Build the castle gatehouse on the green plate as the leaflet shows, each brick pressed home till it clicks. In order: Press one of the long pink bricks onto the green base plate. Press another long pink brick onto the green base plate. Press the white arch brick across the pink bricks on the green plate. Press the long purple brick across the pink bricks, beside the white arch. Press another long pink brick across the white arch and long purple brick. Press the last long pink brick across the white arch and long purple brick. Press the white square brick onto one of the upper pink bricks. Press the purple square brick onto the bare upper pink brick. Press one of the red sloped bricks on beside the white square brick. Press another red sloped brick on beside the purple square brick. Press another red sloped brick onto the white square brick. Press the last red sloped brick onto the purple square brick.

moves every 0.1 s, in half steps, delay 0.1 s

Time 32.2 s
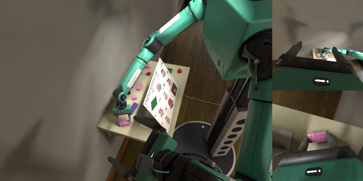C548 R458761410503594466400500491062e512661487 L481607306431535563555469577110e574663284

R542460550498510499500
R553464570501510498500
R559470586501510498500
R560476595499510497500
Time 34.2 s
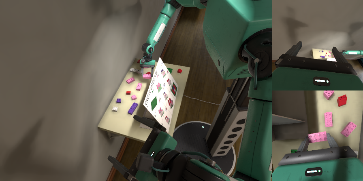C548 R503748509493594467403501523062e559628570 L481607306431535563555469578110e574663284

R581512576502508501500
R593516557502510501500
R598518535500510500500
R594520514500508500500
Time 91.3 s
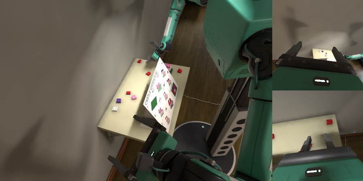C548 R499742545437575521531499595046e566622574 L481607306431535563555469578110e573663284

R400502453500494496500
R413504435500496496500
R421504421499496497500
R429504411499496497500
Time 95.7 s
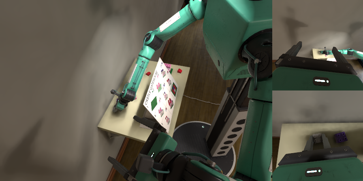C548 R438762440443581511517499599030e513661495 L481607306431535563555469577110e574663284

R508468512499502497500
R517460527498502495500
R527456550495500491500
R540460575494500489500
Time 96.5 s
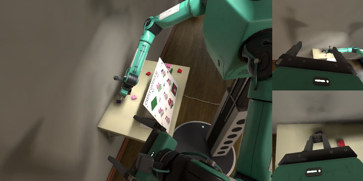C548 R448749460451587507518502598030e515650523 L481607306431535563555469577110e574663284

R556482600496502490500
R557484600495502491500
R557486600496502494500
R560486599496502494500
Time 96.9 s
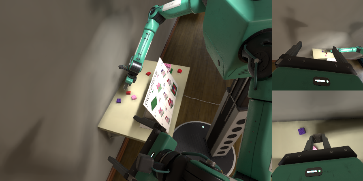C548 R460746481458591504519505598030e524641543 L481607306431535563555469577110e574663284

R563486596
R564486594499502497500
R567486593
R568486590500504500500
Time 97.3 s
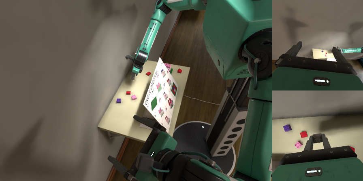C548 R472743501460592503521506598030e537633558 L481607306431535563555469577110e574663284

R574488588501506503500
R578488583503506503500
R585488577504504506500
R590490570506506507500
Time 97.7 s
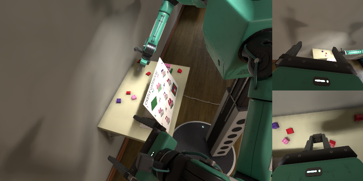C548 R487740520460591505524505597030e552625569 L481607306431535563555469577110e574663284

R595492558505506509500
R602492541505506509500
R606494521507508509500
R607498498508508512500
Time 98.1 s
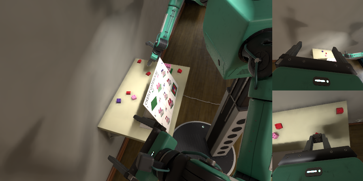C548 R507738532455589510528503596030e566617575 L481607306431535563555469578110e574663284

R600504475508508512500
R586508460506506511500e497532492
R566512456507506509500
R545516460506504507500
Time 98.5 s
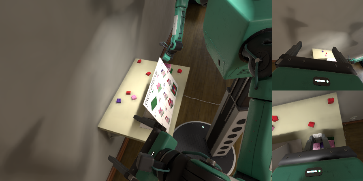C548 R528739528449584517533501594030e569620575 L481607306431535563555469578110e573663284

R528518470505504504500
R514514487
R505508498
R502504501
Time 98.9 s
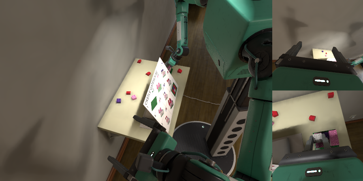C548 R534742522446581521535499594030e567628572 L481607306431535563555469578110e573663284

hold
hold
R502498501
R497502503
R487508505
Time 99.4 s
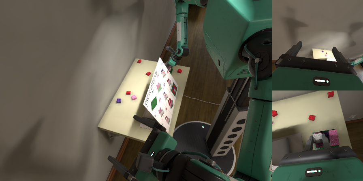C548 R534743522446581521535499594030e567628572 L481607306431535563555469578110e573663284

R484512506
R490510502
R498506499
R501502498
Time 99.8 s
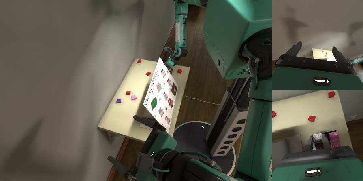C548 R532745523446581521535499594030e567629572 L481607306431535563555469578110e573663284

hold
R502500505
hold
R498500504
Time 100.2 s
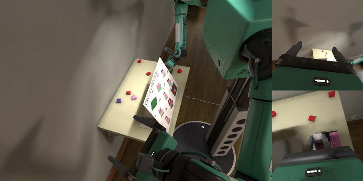C548 R532745523446581521535499594030e567629572 L481607306431535563555469578110e573663284

R496506498
R498518499
R502522501498500499500
R502520501
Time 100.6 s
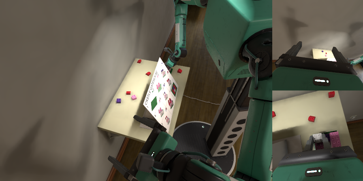C548 R531746523446581522535499593031e566630571 L481607306431535563555469578110e573663284

R502522501
R502524501498500495500
R503516499498500495500
R503506499499500497500
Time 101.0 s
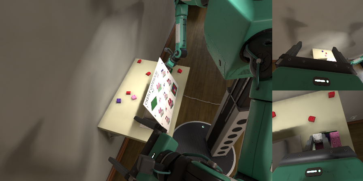C548 R531746523445581522536499593030e566631571 L481608306431535563555469577110e573663284

R504500500
hold
R504498500
hold
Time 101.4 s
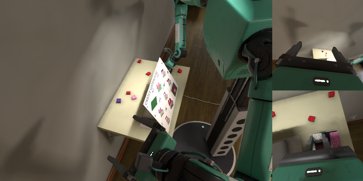C548 R531746523446581522536499593030e566631571 L481607306431535563555469578110e573663284

hold
hold
R500500500500500500516
hold
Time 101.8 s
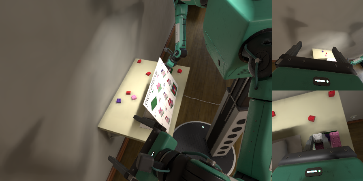C548 R532746523446581521535499593030e566630571 L481607306431535563555469578110e573663284

hold
hold
R503496499
R503484499
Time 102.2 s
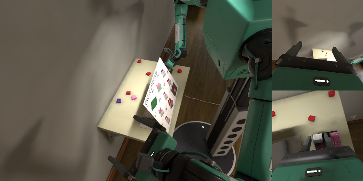C548 R531746523446581521535499593046e566631571 L481607306431535563555469578110e573663284

R500472504
R490464518
R475464533500498500500
R452472556500496500500
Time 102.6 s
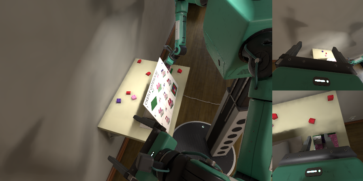C548 R530741526446581521535499594046e568626573 L481607306431535563555469578110e573663284

R432484573499494502500
R416492575499494502500
R411496567500494500500
R402498547500494500500
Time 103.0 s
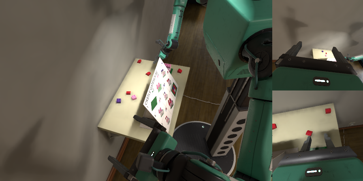C548 R512738541445581519531499595046e569616576 L481607306431535563555469578110e573663284

R397502528500494500500
R393504496500492500500
R398506470502492501500e447536477
R406508445502492501500e436540471
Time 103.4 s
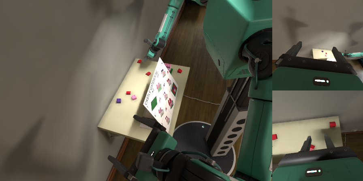C548 R493739543444581516527499596046e565619575 L481607306431535563555469578110e573663284

R416510427500492500500e434542466
R428510413500492500500e436544462
R438508406500492500500
R444510400500492500500
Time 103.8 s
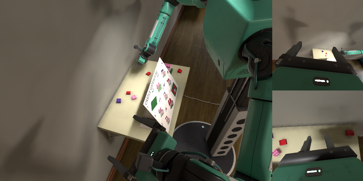C548 R475741528443581513521499598046e552627568 L481607306431535563555469578110e574663284

R449510400499492502500
R452510397499492502500
R455508396500492500500
R456510394500492500500
